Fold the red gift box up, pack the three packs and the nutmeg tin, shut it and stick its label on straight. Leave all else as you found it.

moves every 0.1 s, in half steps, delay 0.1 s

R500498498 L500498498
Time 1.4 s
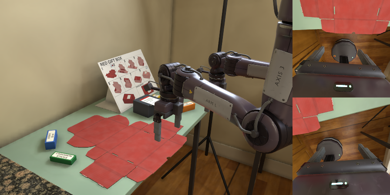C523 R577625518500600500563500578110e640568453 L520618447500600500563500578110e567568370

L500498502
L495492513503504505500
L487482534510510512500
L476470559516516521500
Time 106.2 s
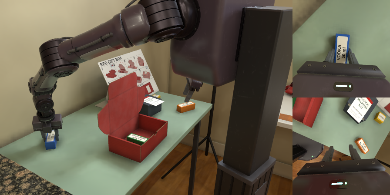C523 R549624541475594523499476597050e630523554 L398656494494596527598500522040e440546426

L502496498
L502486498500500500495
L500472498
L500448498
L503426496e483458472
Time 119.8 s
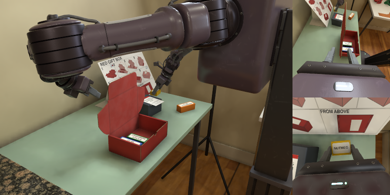C523 R515644616459589520543500590060e586539556 L453591468542564565586494450040e465525360

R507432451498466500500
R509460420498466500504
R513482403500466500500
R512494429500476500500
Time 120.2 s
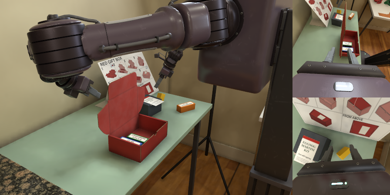C523 R517631604455589509519500598054e597527559 L453591468542564565586494450040e465525360

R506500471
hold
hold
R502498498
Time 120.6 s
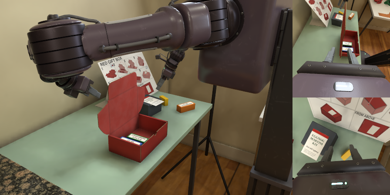C523 R518631597455589506512500599054e602525559 L453591468542564565586494450040e465525360

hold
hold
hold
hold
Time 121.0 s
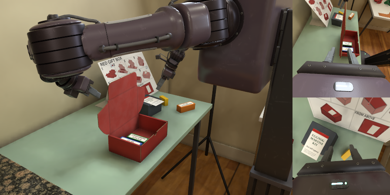C523 R518631597455589505512500599054e602525559 L453591468542564565586494450040e465525360

R502502500498508498495
R508506502497518493500
R511508504496526491500
R513510505492530488500
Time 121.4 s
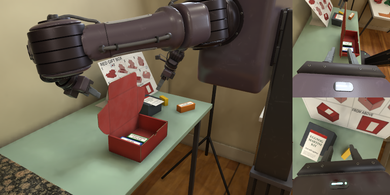C523 R519632598458591508521501598050e602526559 L453591468542564565586494450040e465525360

R513510505492532488500
R513510505492532488500
R513510505492532488500
R511510504492532486500
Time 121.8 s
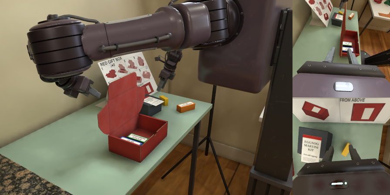C523 R521635599469594511545504589049e598527559 L453591468542564565586494450040e465525360

R514512503492532486500
R514510503492534488500
R514510503492534488500
R514510503492532488500e456508494
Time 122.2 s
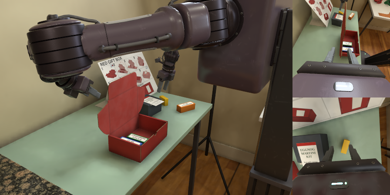C523 R524638600479597511564504577049e592529559 L453591468542564565586494450040e465525360

R514510503494532489500
R514508503494530489500
R512508500494524489500
R508504500495518493500
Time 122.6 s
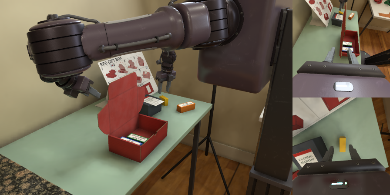C523 R527641601492599509582501557049e585531558 L453591468542564565586494450040e465525360

R504500499497512495500
R504500499
hold
R504498499
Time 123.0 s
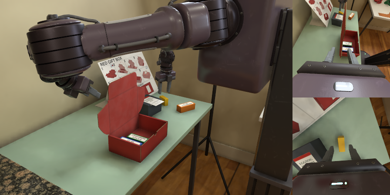C523 R527641602496600507586500551049e581533557 L453591468542564565586494450040e465525360

hold
hold
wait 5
R502504498
R503514496
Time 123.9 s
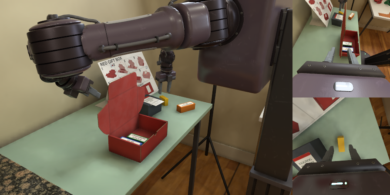C523 R527641602496600508586500551049e581533557 L453591468542564565586494450040e465525360

R503530496500502500500
R503540496
R501544496
R502540498
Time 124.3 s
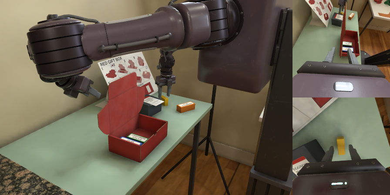C523 R527649602496600507587500550049e578537555 L453591468542564565586494450040e465525360

R502530498
R503518496
R503508496
R502500498
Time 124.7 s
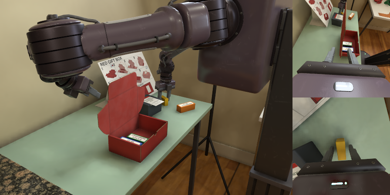C523 R527655601496600507586500550049e574542552 L453591468542564565586494450040e465525360

hold
R503496496500500502468
hold
hold
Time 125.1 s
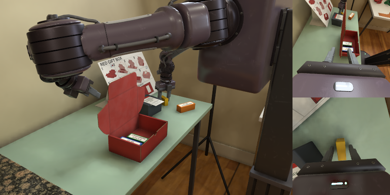C523 R527655602495600507586501550049e574543552 L453591468542564565586494450040e465525360

R502498498
hold
hold
hold
hold
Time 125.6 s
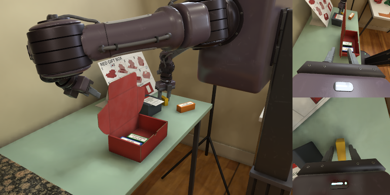C523 R527655602495600507586501550049e574543552 L453591468542564565586494450040e465525360

hold
hold
hold
hold
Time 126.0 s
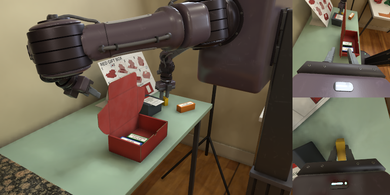C523 R527655602495600507586501550025e574543552 L453591468542564565586494450040e465525360

R503496496
R503486496
R502472498
R502450498500498500500
R503430496500496500500e523454521
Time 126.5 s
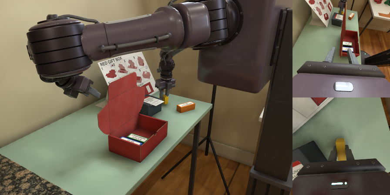C523 R527651602495600507586500550025e576541553 L453591468542564565586494450040e465525360

R504412491500494500500e530444524
R504408478500490498500e535446519
R502430447500488500500e542458514
R502460417500486500500
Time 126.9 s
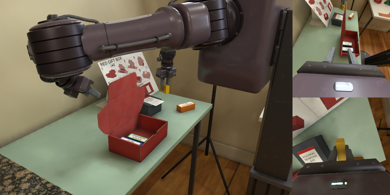C523 R527633599495600508583500556025e586529558 L453591468542564565586494450040e465525360

R503484401498486500500
R500494396498488500500
R500500392500490500500
R500500392500490500500
